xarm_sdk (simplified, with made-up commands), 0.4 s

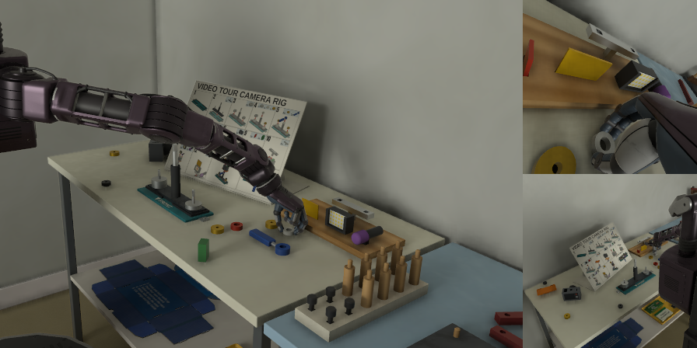R 595 -448 13, -1 0 -100, 71 -70 0, 23, tips 13 21 104, 20 56 105, 5 57 105, -8 33 50, -17 33 45. Base. Camera -287 -1436 636, 59 74 -34, 79 -61 3
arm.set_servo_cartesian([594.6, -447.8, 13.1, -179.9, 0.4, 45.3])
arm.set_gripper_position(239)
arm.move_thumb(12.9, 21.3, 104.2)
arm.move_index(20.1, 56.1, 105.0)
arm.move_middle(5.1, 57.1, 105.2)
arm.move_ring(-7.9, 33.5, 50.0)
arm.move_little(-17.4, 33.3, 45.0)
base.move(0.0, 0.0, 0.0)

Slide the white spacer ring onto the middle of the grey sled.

arm.set_servo_cartesian([581.5, -416.6, 55.4, -180.0, 0.3, 50.9])
arm.set_gripper_position(85)
arm.move_thumb(14.0, 33.5, 101.0)
arm.move_index(19.2, 50.4, 103.5)
arm.move_middle(5.0, 50.4, 103.1)
arm.move_ring(-8.0, 33.5, 48.4)
arm.move_little(-17.3, 33.3, 43.8)
base.move(0.1, 0.1, 0.0)
